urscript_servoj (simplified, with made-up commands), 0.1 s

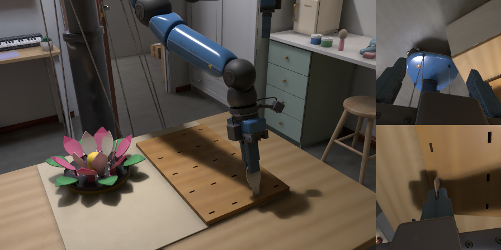R joints 35 33 42 -5 -59 107, 551 -572 87, 18 -23 -96, -61 74 -29, 3. L joints -22 32 82 0 -113 21, 571 22 279, 0 0 -100, 0 -100 0, 94. Torso joints 836. Base. Camera 552 -1325 581, -18 87 -45, 98 19 -3
right: servoj([0.6169, 0.5838, 0.7288, -0.0945, -1.0327, 1.8700])
right: rq_move(246)
left: servoj([-0.3761, 0.5517, 1.4287, -0.0023, -1.9790, 0.3751])
left: rq_move(0)
set_torso([0.836])
set_base([0.000, 0.000, 0.0000])

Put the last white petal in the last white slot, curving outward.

right: servoj([0.6167, 0.5837, 0.7320, -0.0947, -1.0356, 1.8700])
right: rq_move(252)
set_base([0.000, 0.000, -0.0004])
